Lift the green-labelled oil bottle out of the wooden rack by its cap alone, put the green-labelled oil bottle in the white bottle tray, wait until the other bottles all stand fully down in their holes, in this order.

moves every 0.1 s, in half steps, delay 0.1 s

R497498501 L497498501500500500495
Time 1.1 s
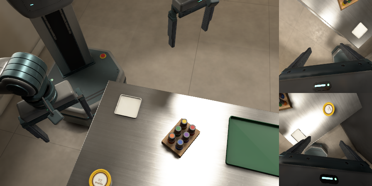C559 R435657318500600500413500450128e354609339 L531650397500600500413500451128e539618474

L497498492498502499500
L495500481494504498481e498494489
Re508502501 L490504458489506496500e497486490
L486508435481510495463e496476488
L483512410473514492500e493480478
Re504504501 L482514390468518490460e492496471
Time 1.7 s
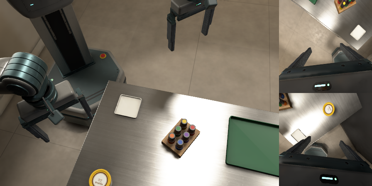C559 R435657318500600500413500450128e354609339 L530651392501600495412499453113e539616473

L481518377464522488481e489516462
L477520369461522489481e486526458
L475524368459524489500
L475528368459522489481
L477530369457522488500
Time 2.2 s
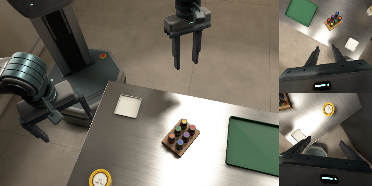C559 R435657318500600500413500450128e354609339 L526656368506596471406496467054e536617467

L477532371457522488500
L478536374458522486500
L477542376460524487500
L477546386462522488500
L480546400465520491500e480554473
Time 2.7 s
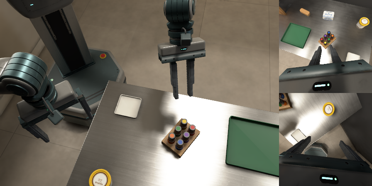C559 R435657318500600500413500450128e354609339 L522663342506584446401497483035e533627459

L483540421469516490500e484546481
L487532444477512493500e486540486
L490522464484508496500
hold
hold
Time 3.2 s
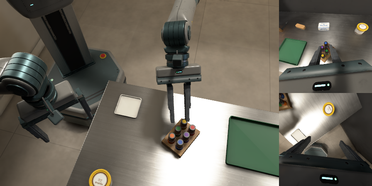C559 R435657318500600500413500450128e354609339 L519671326503572431400500495035e530636456

hold
hold
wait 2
L497496503
hold
hold
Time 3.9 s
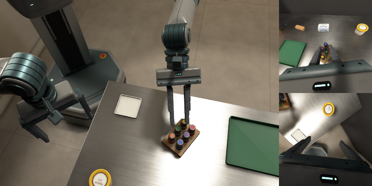C559 R435657318500600500413500450128e354609339 L518672325503571430400500496035e530637456

hold
L498504499
L499516497
L498532493498498499500
L498544493
L498546495
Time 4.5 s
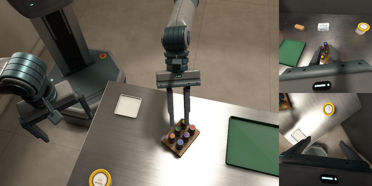C559 R435657318500600500413500450128e354609339 L518675324504571429400500495035e529638455

L498544499
L500534500
L497526501
L497516501
hold
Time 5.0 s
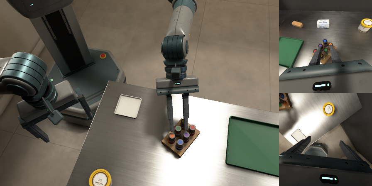C559 R435657318500600500413500450128e354609339 L518683324504570429400500495035e528643456

hold
L499498502500500500465
hold
hold
hold
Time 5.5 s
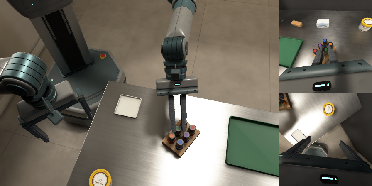C559 R435657318500600500413500450128e354609339 L518684324504570429400500495021e528644456

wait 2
L497484501
L497470501
L497452501
L495438502
L483426511e507460494
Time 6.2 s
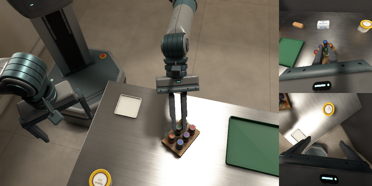C559 R435657318500600500413500450128e354609339 L519679324504570429400500495021e528642456

L465418523
L437428542
L412450561
L396474571
L389492577502502501500
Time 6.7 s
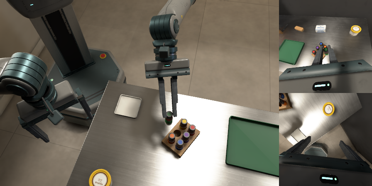C559 R435657318500600500413500450128e354609339 L508666330504570429400500494021e531636457

L386506579
L386516579
L387526577e495526502
L390536574e494528500
L402548565
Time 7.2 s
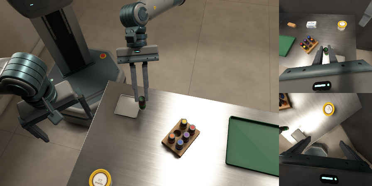C559 R435657318500600500413500450128e354609339 L486668346504570429400500495021e532639461

L420552553500502500500
L445552537
L468544522
L485528511
hold
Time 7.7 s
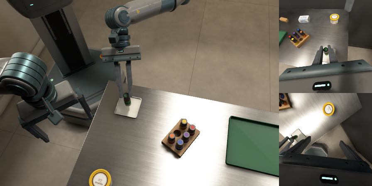C559 R435657318500600500413500450128e354609339 L474678354503571429400500496021e530646461

L497504503
hold
hold
hold
L499506502
L499512502
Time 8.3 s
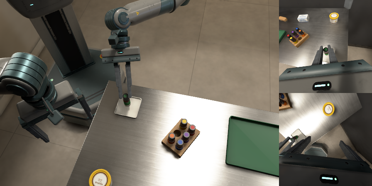C559 R435657318500600500413500450128e354609339 L473679355503571429400500496021e530647462

L499520502
L499522502
L499520502
L497516501
hold
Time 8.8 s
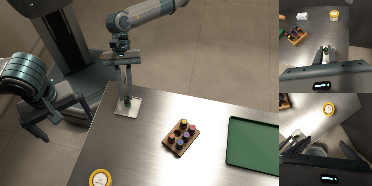C559 R435657318500600500413500450128e354609339 L473683355503571429400500496021e529650462

hold
hold
L497502501500500500524
hold
hold
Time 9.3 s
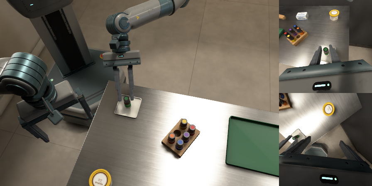C559 R435657318500600500413500450128e354609339 L473684355503571429400500496045e529650463

hold
L499494502500500500517
L499482502
L499466504500500500540
L498438512500500500540
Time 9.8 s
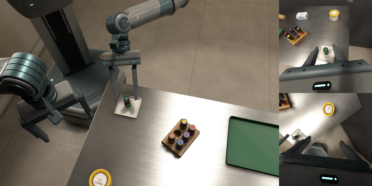C559 R435657318500600500413500450128e354609339 L473683355503571429400500496077e529650463

L498418523501500498536e515448495
L496404537
L495404547
L495422547
L498444540
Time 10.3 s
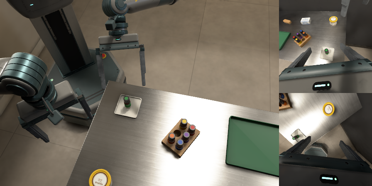C559 R435657318500600500413500450128e354609339 L473667361504570429400501495128e532641462

L499468525
L497484514
hold
hold
hold
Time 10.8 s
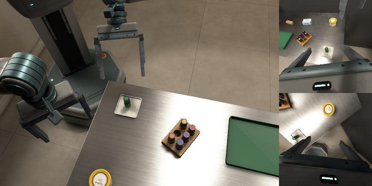C559 R435657318500600500413500450128e354609339 L473662365504571429400501496128e533637464

hold
hold
hold
hold
hold
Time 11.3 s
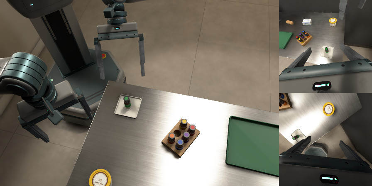C559 R435657318500600500413500450128e354609339 L473662365504571429400501496128e533637464

hold
hold
hold
hold
hold
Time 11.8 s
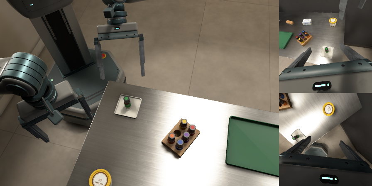C559 R435657318500600500413500450128e354609339 L473662365504571429400501496128e533637464

hold
hold
hold
hold
hold
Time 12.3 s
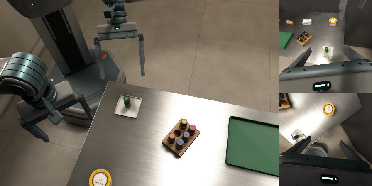C559 R435657318500600500413500450128e354609339 L473662365504571429400501496128e533637464

done
